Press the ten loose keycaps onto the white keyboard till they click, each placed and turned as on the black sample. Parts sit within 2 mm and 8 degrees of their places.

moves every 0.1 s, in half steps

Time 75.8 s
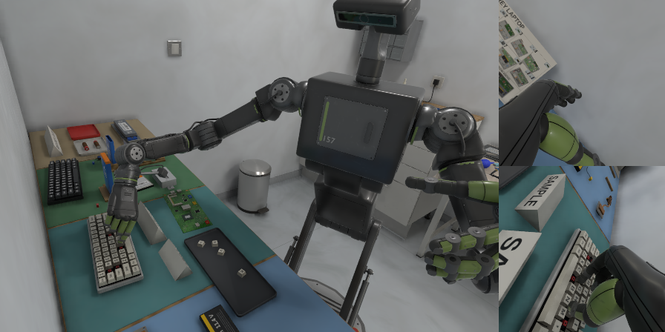C528 R420644414464592486546505411017t514524624i515569625m507543572r491540564l479539558e471601498 L558548323404518522520486597096t515512623i521394624m504394625r487393622l472396602e635605361

R492494519515494509500r500500502l500500501
R494496512509496505500m500501502l500500501
hold
R503498500
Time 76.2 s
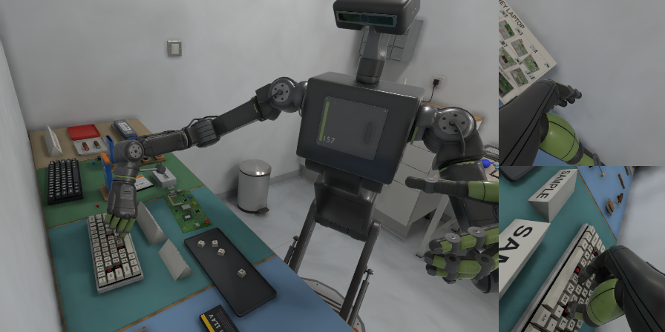C528 R419643417460591491548512413018t514524624i515570625m506544574r491540565l479539559e470599498 L558548323404518522520486597096t515512623i521394624m504394625r487393622l472396602e635606361

hold
R503498500
R503506500
R503514500
R504518499
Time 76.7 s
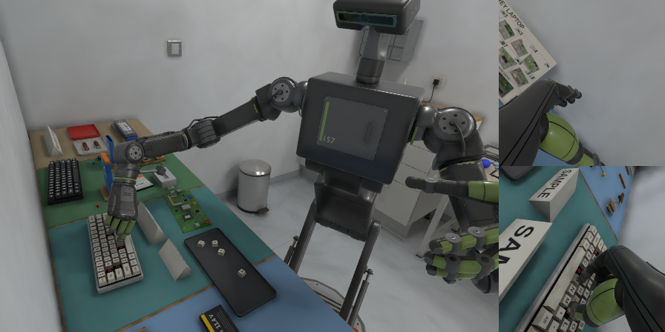C528 R419645417461591491548512413018t514524624i515569625m506544574r491540565l479539559e470599498 L558548323404518522520486597096t515512623i521394624m504394625r487393622l472396602e635605361

R506520501
R504528502
R504536505i500503501
R502534506i500505502
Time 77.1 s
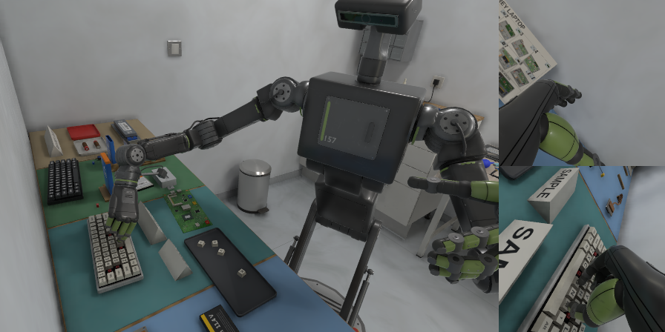C528 R420645416460591489548510413015t514524624i515565624m506544574r491540565l479539559e471600497 L559548323404517522520486597096t515512623i521394624m504394625r487393622l472396602e635605361

Ri500507502
hold
Ri500509503
R501528507i500510503
R499504508i500511503
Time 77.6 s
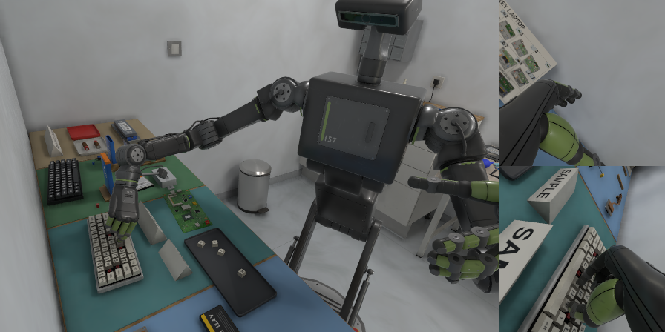C528 R420645416460591489548510413016t514524624i515566625m506544574r491540565l479539559e471600498 L559548323404517522520486597096t515512623i521394624m504394625r487393622l472396602e635606361

R499476508507498499500i500512503
R518458506503488500500
R543450509499476498500i500499500
R574456513498462497500i500494499
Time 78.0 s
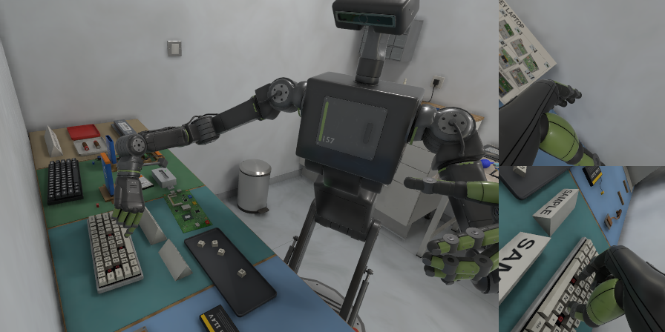C528 R425638417463592485559511420020t514524624i515574627m506544575r491540565l479539559e470597501 L557548323404518522520486597096t515512623i521394624m504394625r487393622l472396602e635605361

R592464513496452498500i500494498
R604478515495444497500
R608492514495438494500
R610502512497438492500
